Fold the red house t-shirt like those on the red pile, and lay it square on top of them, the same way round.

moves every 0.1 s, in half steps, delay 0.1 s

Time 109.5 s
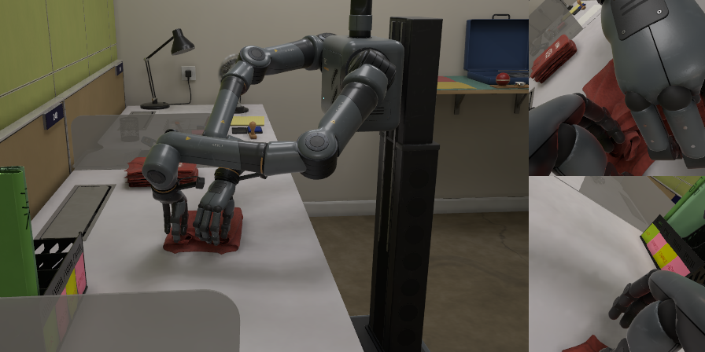C517 R472642589496600491456490411035t517521624i526572625m506573625r485572621e490549689 L446643592500600492499492400035t517479624i526427624m506428624r485427621e529586573

R500464498e488494519 L500464492
R503466503t500499500i500501500m500501500r500501500e488490517 L500464492t500501500i500499500m500499500r500499500
R508470525500508498500e484468520 L498472492
R516476550501516498500t500498500i500502500m500502500r500502500 L497482495t500502500i500498500m500498500r500498500
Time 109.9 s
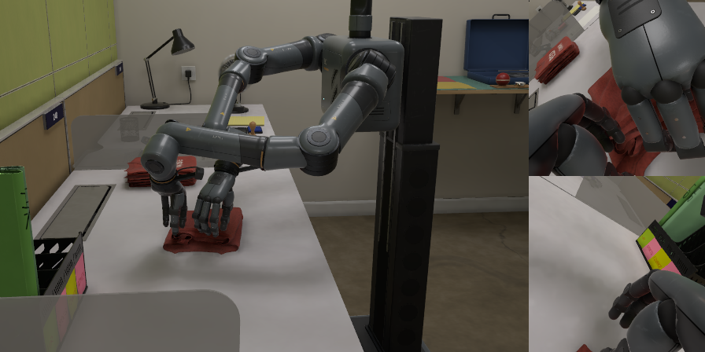C517 R472636589495599491456490411035t517521624i526573625m506573625r485573621e488548693 L446636590500600491499491400035t517479624i526427624m506427624r485427621e530583571

R521480561503518497500 L497486497500502500500
R522482565503518497500t500498500i500502500m500502500r500502500 L497484497t500502500m500498500r500498500
R522482565503520497500 L495484495i500499500
R521482563503520497500t500498500i500502500m500502500r500502500 L495484495t500502500i500498500m500498500r500498500
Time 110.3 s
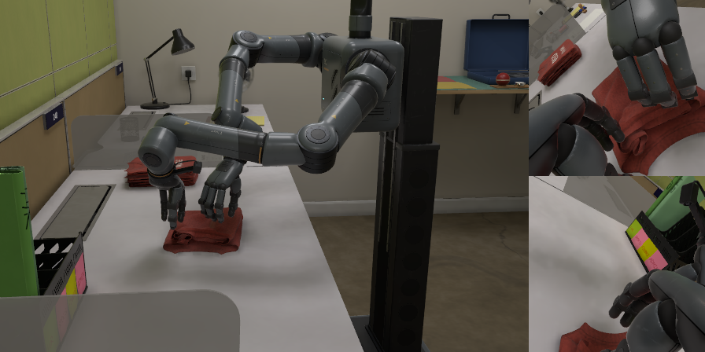C517 R476631601496600492445491417039t517519624i526575625m506575625r485575621e484537699 L445632589500600491498491400039t517481624i526425624m506425624r485425621e529582570

R521482563503518497500i500501500m500501500 L495484497500502500500r500499500
R522484565505518497500t500498500i500502500m500502500r500502500 L497484497t500502500i500498500m500498500r500498500
R522484565505520497500i500501500m500501500 L497484497r500499500
R522482565503520497500t500498500i500502500m500502500r500502500 L495484495t500502500i500498500m500498500r500498500
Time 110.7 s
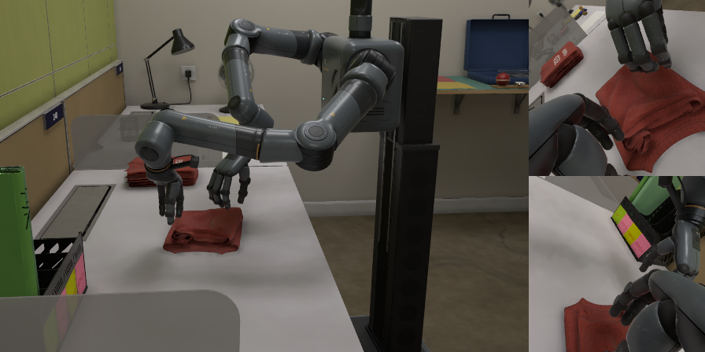C517 R480627614497600495433494426042t517518624i526576625m506576625r485576621e482529707 L444629588500600491497491400042t517482624i526424624m506423625r485423621e527580570

R521482563503518497500t500498500 L495484495500502500500m500499500
R521482563505518497500t500498500i500502500m500502500r500502500 L497484495t500502500i500498500m500498500r500498500
R521484563505520497500t500498500 L497486497t500502500m500499500
R521482563503520497500t500498500i500502500m500502500r500502500 L495484497t500502500i500498500m500498500r500498500
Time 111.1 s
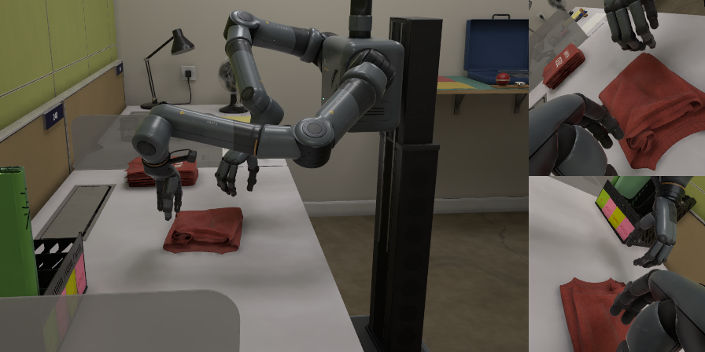C517 R485623628498600497423497436046t517516624i526578625m506578625r485578621e481523714 L443625587500600491497491400046t516484624i526422624m506422625r485422621e526578570

R521482563503518497500 L495484497500502500500
R520484559503516497500 L495486497
R513492538504510499500 L498492499
R505498513502504500500
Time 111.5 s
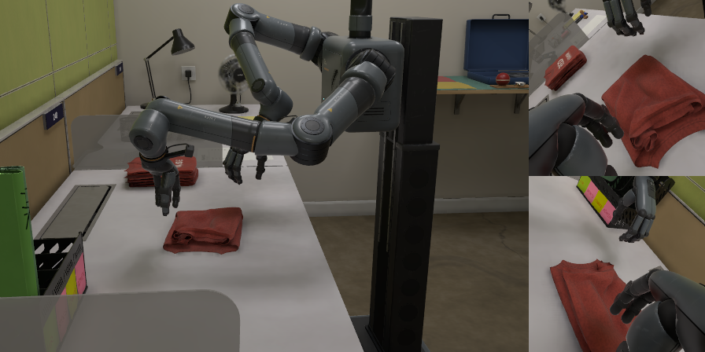C517 R489619642500600499415499447050t516514624i527580625m506580625r484580621e482518722 L442622586500600491496491400049t516486624i527420624m506420625r484420621e525577570

R500500500
hold
R499500502 L502500501t500503500i500498500m500498500r500498500
R490500517500504500500 L510506514t500504500i500497500m500497500r500497500
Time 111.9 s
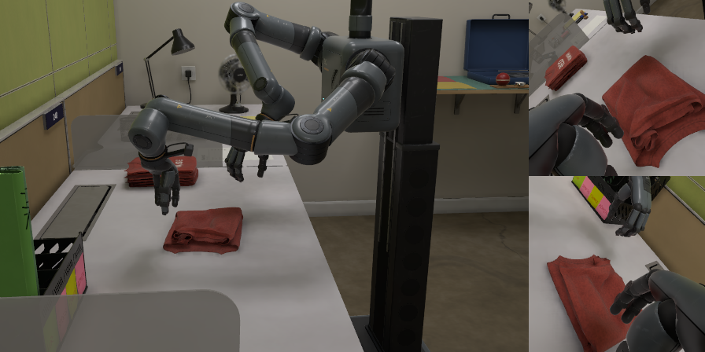C517 R490619643500600500414500449050t516514624i527580625m506580625r484580621e482518722 L442622586500600491496491400050t516486624i527420624m506420625r484420621e525577570

R481500533500508500500 L516512525502498500500t500503500i500498500m500498500r500498500
R479500540500508500500 L520514530504498499500t500506500i500495500m500495500r500495500
R477500540502508500500 L520512530504500499500t500502500i500498500m500498500r500498500
R475500541502508500500 L521514530504500499500t500507500i501493500m500493500r499493500
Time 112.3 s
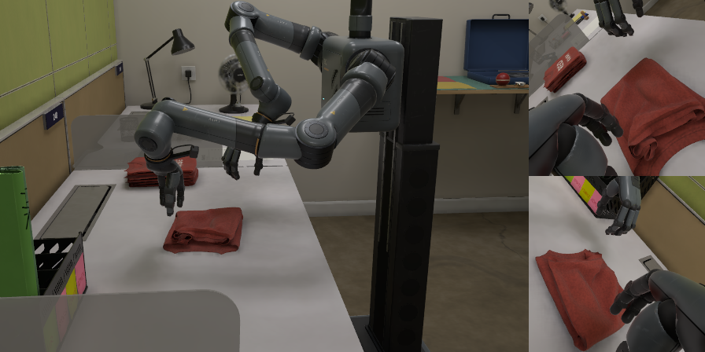C517 R486619649500600499412500453050t516514624i527580625m506580625r484580621e482517728 L445624590500600493497493400056t516490624i527417624m506417625r484417621e528579569

R477500540500508500500 L521516528504498501500t501502500i500498500m500498500r500498500
R477500540500510500500 L519514528504498501500t501507500i501493500m500493500r499493500
R477500540500510500500 L520512530t500502500i500498500m500498500r500498500
R477500540500508500500 L521514530504500499500t500507500i501493500m500493500r499493500
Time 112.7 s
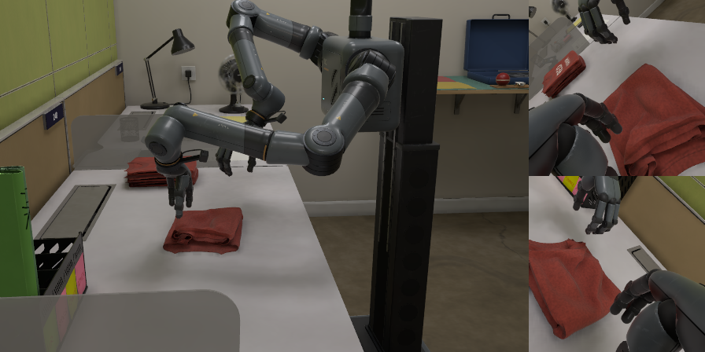C517 R481619658500600500409500459050t516514624i527580625m506580625r484580621e482516736 L449627596500600495497495400066t517495624i527412624m506412625r484412621e532583569

R477500540500508500500 L519514528t500502500i500498500m500498500r500498500
R477500540500508500500 L519514528504498499500t500507500i501493500m500493500r499493500
R477500540502508500500 L521514530504498499500t500503500i500498500m500497500r500497500
R477500540502508500500 L521514530504498501500t500508500i501493500m500492500r499492500
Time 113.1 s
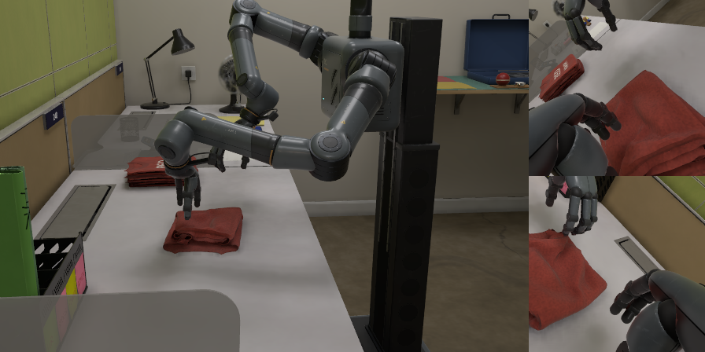C517 R476619667500600499406500465050t516514624i527580625m506580625r484580621e484515744 L454630603500600498498498400077t517500624i528406625m506406625r483406621e536586569

R476500539500510500500 L520514530504500501500t500503500i500498500m500497500r500497500
R477500540500510500500 L519514528504500499500t500507499i501493500m500493500r499493500
R475500541500508500500 L519516528504500499500t500506498i501493499m500492500r499493500
R464502537500510502500 L512518526m500493500
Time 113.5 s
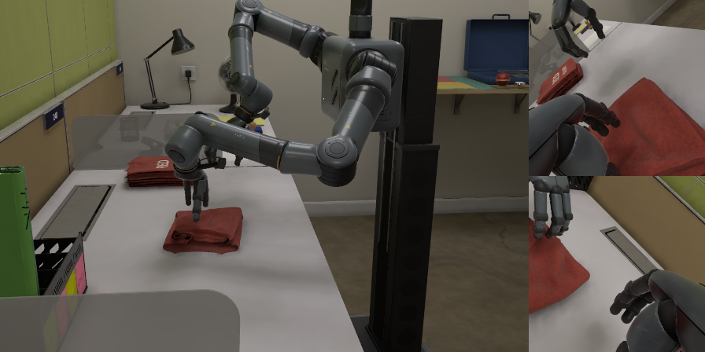C517 R471619676501600500404500471050t516514624i527580625m506580625r484580621e486514752 L458633610500600501499501400090t517507624i528400625m506400625r483400621e540589569

R455506535500514502500 L504520524
R452508532500516500500 L501522522
R450508532500516500500 L501524522
R451508534500516500500 L501524522
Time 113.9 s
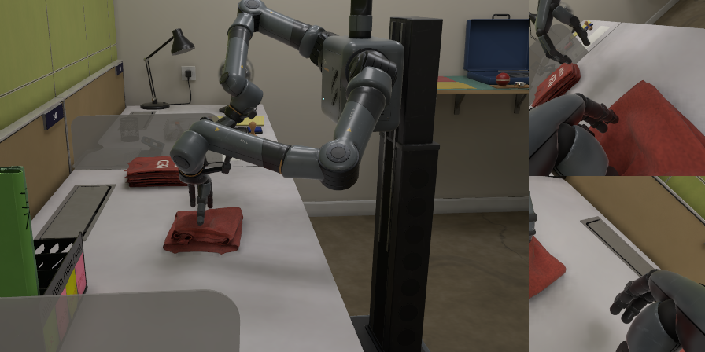C517 R462620684500600500402500481050t516514624i527580625m506580625r484580621e488515758 L460637615500600502499502400096t516512622i529394623m506393625r482393621e541592570

R456506531500514500500e502502508 L501522520
R474504519500508500500 L501518514
L501514504
L501514498
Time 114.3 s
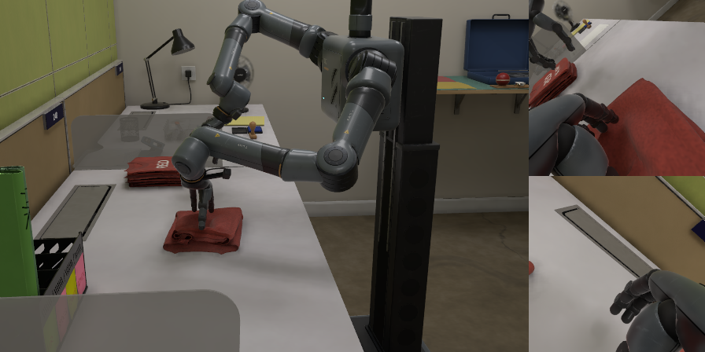C517 R453621690500600499401500490050t516514624i527580625m506580625r484580621e489516760 L460642619500600502499502400096t516512622i529394623m506393625r482393621e541594572

L500514498
L500514500
L500514502
L500514502
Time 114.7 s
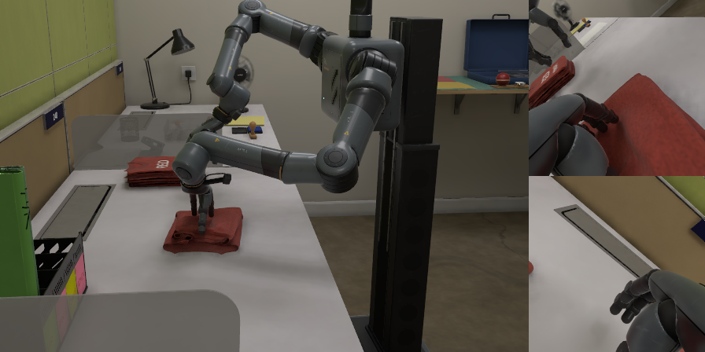C517 R453621690500600500400500490050t516514624i527580625m506580625r484580621e489516760 L460645619500600502499502400096t516512622i529394623m506393625r482393621e541594573

L500512500
L500512500
L500514500
hold
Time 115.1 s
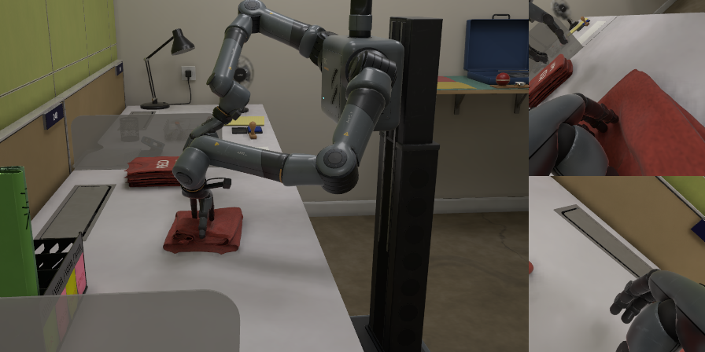C517 R453621690500600500400500490050t516514624i527580625m506580625r484580621e489516760 L460648619500600502499502400096t516512622i529394623m506393625r482393621e541595574

hold
Lt501501500
hold
hold
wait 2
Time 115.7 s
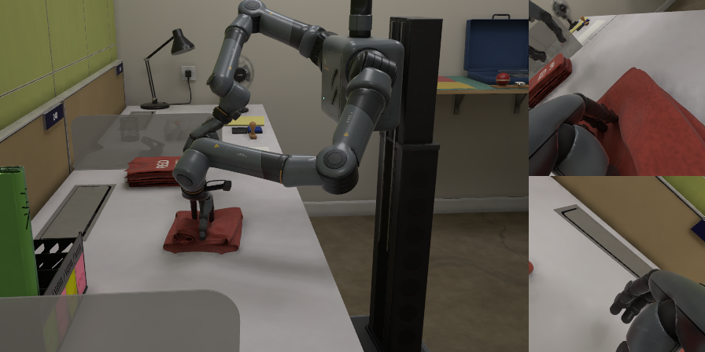C517 R453621690500600500400500490050t516514624i527580625m506580625r484580621e489516760 L460649619500600502499502400096t517513622i529394623m506393625r482393621e541595574

L500504500
L500504500500498500500
L501504504500490500500m500500499
L502504508500482500500t500499500
L502502510500478498500
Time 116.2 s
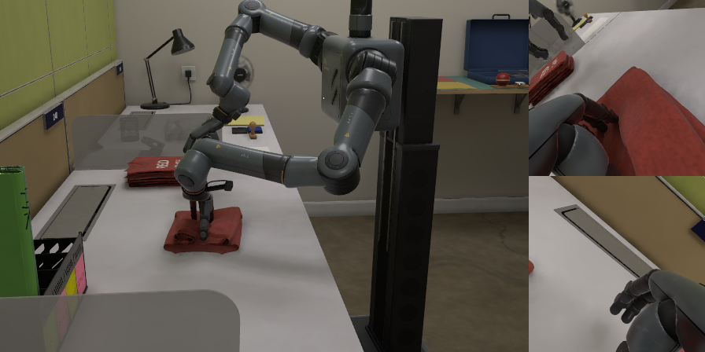C517 R453621690500600500400500490050t516514624i527580625m506580625r484580621e489516760 L460649620500600502504502400096t517514622i529394623m506393624r482393621e542596574

L500502510500478498500
L500504510500476500500
L502504510500476500500m500500501
L502502510500478500500t501499500
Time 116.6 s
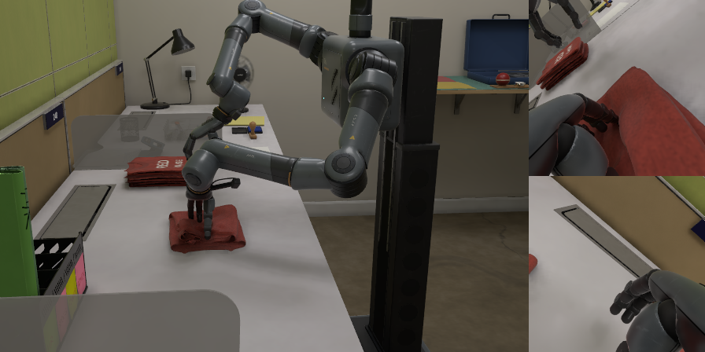C517 R453621690500600500400500490050t516514624i527580625m506580625r484580621e489516760 L460650622500600502520502402096t517513621i529394623m506393624r482393621e546598574

L502502510500478500500r500499500
L501504512500478500500
L501504512500478500500t501499500
L503504512500476498500t501498500
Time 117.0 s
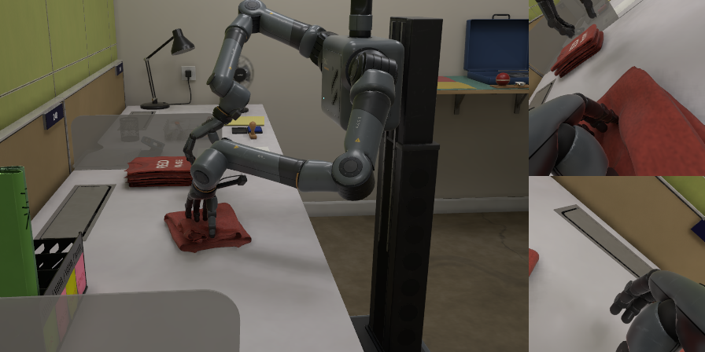C517 R453621690500600500400500490050t516514624i527580625m506580625r484580621e489516760 L460649624499600502536502407096t517512621i529394623m506393624r482392621e551599574

L502502510500476498500t501497500
L502504510500478500500t501497501r500501500
L500504510500480500500t501497501
L500502508500486500500m500501501
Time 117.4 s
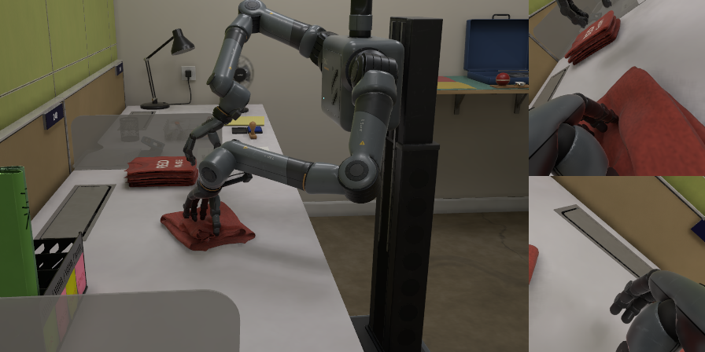C517 R453621690500600500400500490050t516514624i527580625m506580625r484580621e489516760 L461649626499600502551502414096t518510622i529394623m506392625r482393621e555601575

hold
Lt500499500
Lt500499500
hold
Li500501500m500500499
L500504500
Li500499500
Li500499500
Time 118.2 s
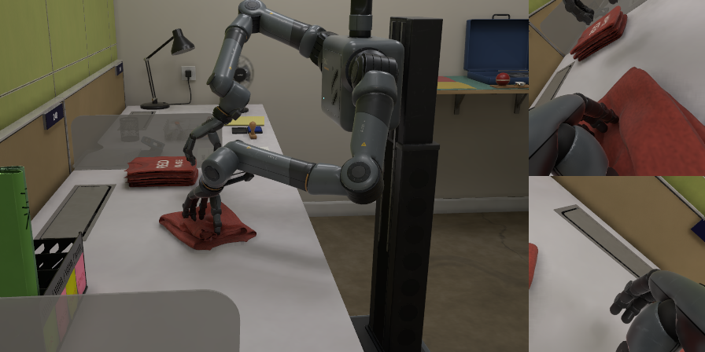C517 R453621690500600500400500490050t516514624i527580625m506580625r484580621e489516760 L461649627499600502554502416096t518509622i529394623m506393624r482393621e556602576

hold
hold
Li500501500
hold
Lt500499500
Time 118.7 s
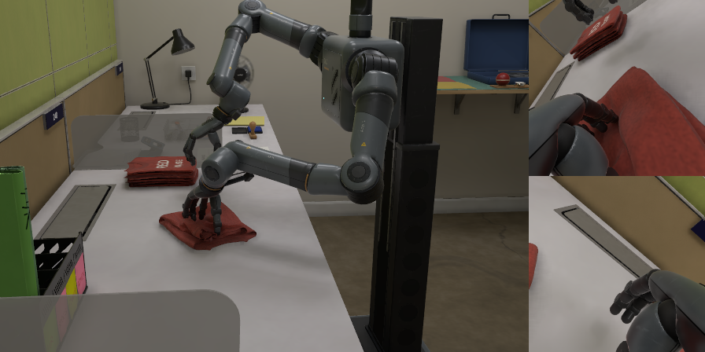C517 R453621690500600500400500490050t516514624i527580625m506580625r484580621e489516760 L461649627499600502554502416096t518509622i529394623m506393624r482393621e556602576

Lm500500501
Lr500500499
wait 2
Li500501500
Li500502500r500500501
Li500504501
Li500504502
Li499506502
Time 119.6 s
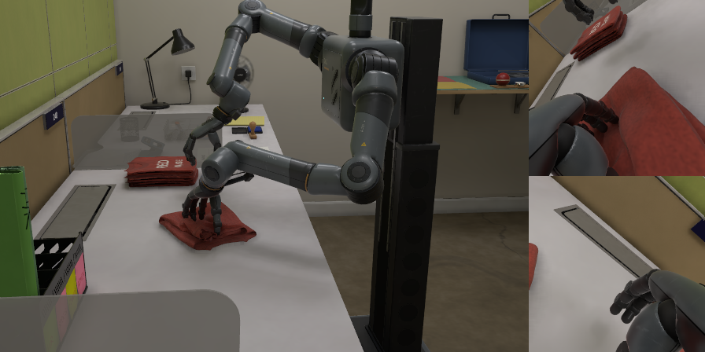C517 R453621690500600500400500490050t516514624i527580625m506580625r484580621e489516760 L461649627498600502554502416096t518509622i529396623m506393625r482393621e556602576

Li499506502
hold
Li500503500m500500499
Li500503500
Lt499499500
